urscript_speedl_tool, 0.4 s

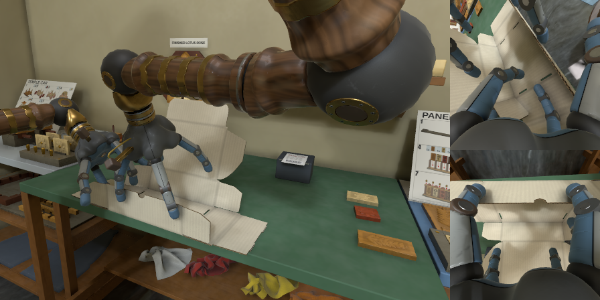R -136 267 638, 19 92 36, -34 -28 90, 195, tips 0 -109 179, 111 1 178, 0 110 179, -110 0 179. L -250 307 704, 73 63 -29, -37 1 -93, 195, tips 0 138 164, 15 0 178, -1 -116 176, -41 2 178. Base. Camera 360, 1 27 96, 100 -4 0

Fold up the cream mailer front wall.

speedl(in_tool([0.000, 0.000, 0.000, 0.00, 0.00, 0.00]), a=5) # right
rq_move(0) # right
set_thumb([0.000, 0.000, 0.000]) # right
set_index([-0.005, -0.003, 0.002]) # right
set_middle([0.000, 0.000, 0.000]) # right
set_ring([0.000, 0.000, 0.000]) # right
speedl(in_tool([0.000, 0.000, 0.000, 0.00, 0.00, 0.00]), a=5) # left
rq_move(1) # left
set_thumb([0.000, -0.088, 0.043]) # left
set_index([0.000, 0.000, 0.000]) # left
set_middle([0.000, -0.002, -0.002]) # left
set_ring([0.002, -0.021, 0.002]) # left
set_base([0.000, 0.000, 0.000])
